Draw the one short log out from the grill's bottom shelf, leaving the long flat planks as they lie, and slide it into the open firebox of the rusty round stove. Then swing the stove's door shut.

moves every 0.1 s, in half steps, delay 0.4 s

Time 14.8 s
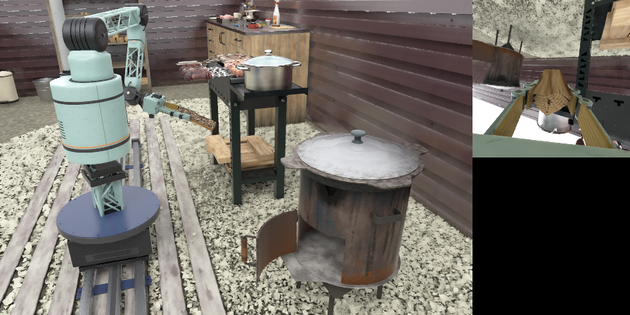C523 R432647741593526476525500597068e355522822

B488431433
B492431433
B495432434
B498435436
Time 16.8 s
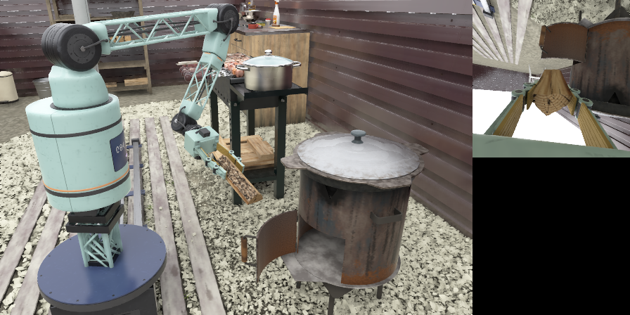C523 R490647568559526423579500561068e481522674

R536512426502496501500
R546516407504494502500
R540512413503492504500
R539514415501494503500
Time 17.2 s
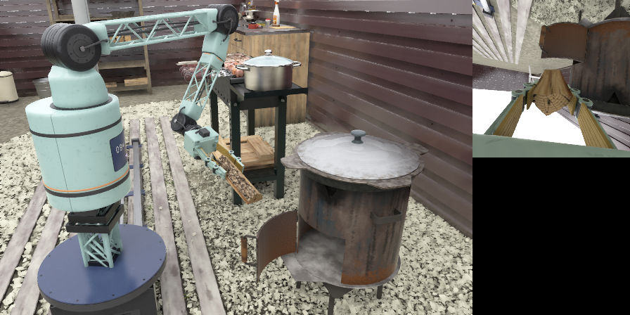C523 R490647568559526424579500561068e481522675

R539514416502496501500
R539514416502496501500
R538512418502494501500
R537512420502492501500
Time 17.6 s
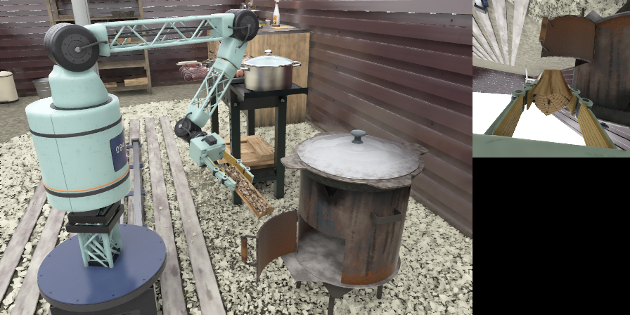C523 R499650549561530427577501564068e501527652

R537512420502494501500
R537512420502494501500
R537512420502494501500
R536512422502492501500
